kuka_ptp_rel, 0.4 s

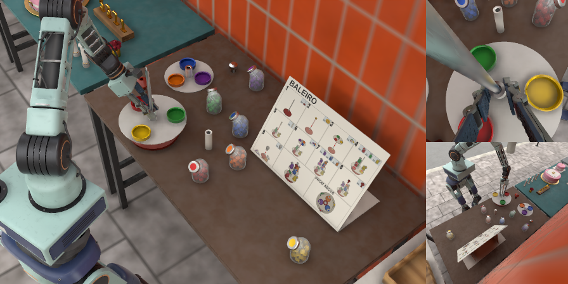R joints -30 51 0 100 -51 44 136, 530 111 114, 23 -48 -84, -90 -44 0, 27. Torso joints 407. Base. Camera -441 -831 1463, 54 38 -75, 57 -82 0

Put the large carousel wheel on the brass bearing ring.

PTP_REL {A1 -0.67, A2 2.25, A3 -0.82, A4 -1.03, A5 -0.65, A6 -1.47, A7 1.37}
GRIP(16.0)
